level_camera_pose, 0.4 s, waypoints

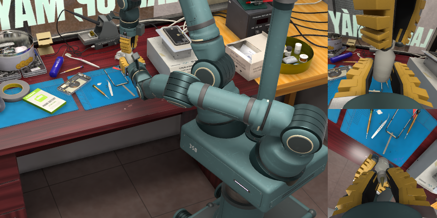R -92 1078 1745, 0 100 0, 40 0 92, 14. L -92 1135 1742, -38 0 92, 92 0 38, 28. Camera 2053, 2 62 79, 100 -3 0
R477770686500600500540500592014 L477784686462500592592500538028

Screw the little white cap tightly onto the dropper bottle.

R477770686500600500570499572011 L477784686462500592592500538019
